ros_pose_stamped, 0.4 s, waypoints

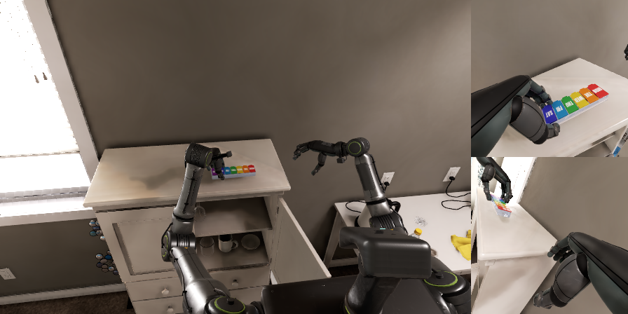R 805 -168 1335, 19 36 -91, 68 62 39, 87, tips 17 2 148, 25 107 150, 4 107 150, -15 106 145, -33 105 130. L 748 214 1372, 10 -30 -95, -99 3 -12, 36, tips 18 -28 148, 25 -82 149, 5 -81 149, -14 -80 144, -33 -79 130. Camera -192 285 2140, 80 -11 -59, -13 -99 1
right_pose: {position: {x: 0.8046, y: -0.1677, z: 1.3350}, orientation: {x: 0.382, y: 0.901, z: 0.207, w: 0.017}}
right_gripper: {position: 0.0871}
right_thumb: {thumb_x: 0.0171, thumb_y: 0.0020, thumb_z: 0.1484}
right_index: {index_x: 0.0253, index_y: 0.1065, index_z: 0.1504}
right_middle: {middle_x: 0.0045, middle_y: 0.1072, middle_z: 0.1498}
right_ring: {ring_x: -0.0146, ring_y: 0.1065, ring_z: 0.1453}
right_little: {little_x: -0.0334, little_y: 0.1046, little_z: 0.1305}
left_pose: {position: {x: 0.7484, y: 0.2143, z: 1.3717}, orientation: {x: 0.682, y: -0.714, z: 0.146, w: 0.067}}
left_gripper: {position: 0.0363}
left_thumb: {thumb_x: 0.0177, thumb_y: -0.0277, thumb_z: 0.1479}
left_index: {index_x: 0.0247, index_y: -0.0823, index_z: 0.1489}
left_middle: {middle_x: 0.0045, middle_y: -0.0813, middle_z: 0.1485}
left_ring: {ring_x: -0.0144, ring_y: -0.0803, ring_z: 0.1443}
left_little: {little_x: -0.0329, little_y: -0.0792, little_z: 0.1301}

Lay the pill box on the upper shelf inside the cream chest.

right_pose: {position: {x: 0.7257, y: -0.2064, z: 1.2533}, orientation: {x: 0.265, y: 0.936, z: 0.231, w: -0.013}}
right_gripper: {position: 0.0899}
right_thumb: {thumb_x: 0.0181, thumb_y: 0.0020, thumb_z: 0.1484}
right_index: {index_x: 0.0253, index_y: 0.1103, index_z: 0.1494}
right_middle: {middle_x: 0.0044, middle_y: 0.1097, middle_z: 0.1493}
right_ring: {ring_x: -0.0148, ring_y: 0.1100, ring_z: 0.1447}
right_little: {little_x: -0.0333, little_y: 0.1122, little_z: 0.1283}
left_pose: {position: {x: 0.6385, y: 0.2363, z: 1.3489}, orientation: {x: 0.677, y: -0.718, z: 0.150, w: 0.063}}
left_gripper: {position: 0.0215}
left_thumb: {thumb_x: 0.0187, thumb_y: -0.0556, thumb_z: 0.1399}
left_index: {index_x: 0.0242, index_y: -0.0676, index_z: 0.1451}
left_middle: {middle_x: 0.0049, middle_y: -0.0736, middle_z: 0.1459}
left_ring: {ring_x: -0.0141, ring_y: -0.0778, ring_z: 0.1436}
left_little: {little_x: -0.0327, little_y: -0.0798, little_z: 0.1301}
